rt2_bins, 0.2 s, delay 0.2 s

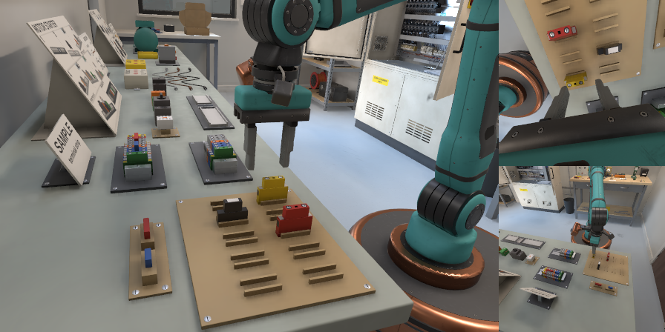R 704 40 83, 0 0 -100, 99 -17 0, 50. Camera 973 490 312, -42 -80 -42, -90 44 5

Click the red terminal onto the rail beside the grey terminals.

0 128 146 122 128 128 128 139
